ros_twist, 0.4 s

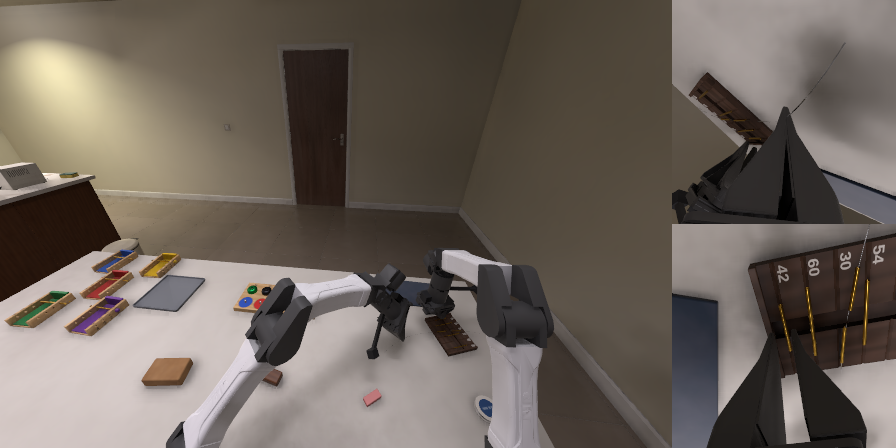R 470 -327 33, -2 1 -100, -96 -28 2, 13. L 371 -173 38, 9 -62 -78, 66 62 -42, 0. Camera -69 5 672, 87 5 -48, 5 -100 0

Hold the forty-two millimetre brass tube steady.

right_twist: {linear: {x: -0.007, y: 0.000, z: -0.020}, angular: {x: 0.00, y: 0.01, z: 0.00}}
right_gripper: {position: 0.013}
left_twist: {linear: {x: 0.000, y: 0.000, z: 0.000}, angular: {x: 0.00, y: 0.00, z: 0.00}}
left_gripper: {position: 0.000}
